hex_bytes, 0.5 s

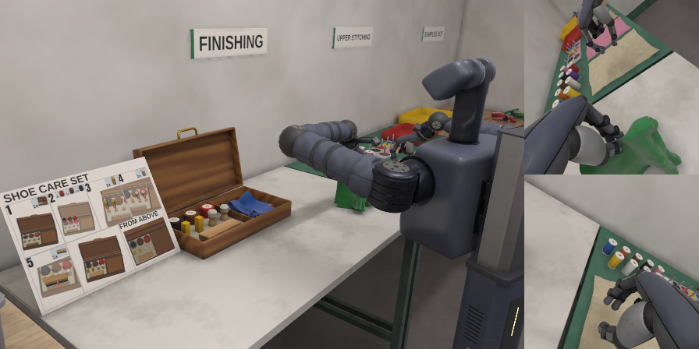R 564 546 1776, -12 99 1, -62 -9 78, 25, tips 15 27 124, 24 67 125, 6 67 125, -10 40 66, -22 39 59. L 363 563 1620, 0 100 1, -54 1 -84, 0, tips 14 -35 125, 24 -49 125, 6 -51 126, -10 -43 56, -22 -42 51. Base. Camera 680, 1 33 94, 100 -3 0

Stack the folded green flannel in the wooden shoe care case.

800800800800800800BE58008008008008008008008008008008008008008008007BA90A61E7C48386FAFFF800800800800800800800800800800800800800800800800800800
